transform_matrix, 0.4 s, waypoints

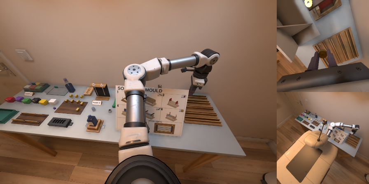R 725 -275 1071, -1 0 -100, 97 -25 -1, 26. Base. Camera 252 8 1487, 73 7 -68, 10 -100 0
matrix: 0.248 0.969 -0.010 0.725 0.969 -0.248 0.004 -0.275 0.001 -0.010 -1.000 1.071; gripper: 0.026
base: 0.000 0.000 0.000

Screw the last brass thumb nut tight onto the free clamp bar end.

matrix: -0.116 0.993 -0.013 0.822 0.993 0.116 0.007 -0.169 0.008 -0.012 -1.000 1.070; gripper: 0.000
